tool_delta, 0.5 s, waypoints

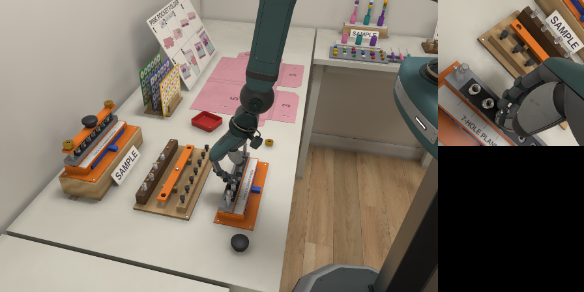R 36 621 685, 30 95 -6, -94 30 17, 4, tips 15 36 124, 24 55 125, 6 55 125. Base. Camera 1486, 0 60 80, 100 0 0

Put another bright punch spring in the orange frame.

R500496503469500500496t502507498i499495498m501498498 B500500500
